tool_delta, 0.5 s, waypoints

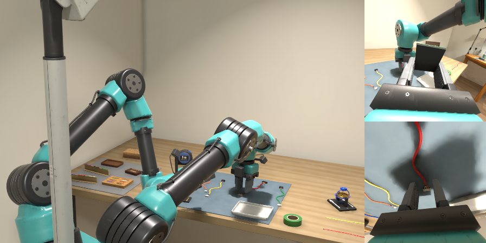R 249 709 1731, -1 100 0, 74 1 -67, 34. L 97 583 1569, 90 -24 37, 39 2 -92, 44. Camera 739, 0 25 97, 100 -1 0

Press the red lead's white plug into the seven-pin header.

R500500511501500499500 L499499496500499499490
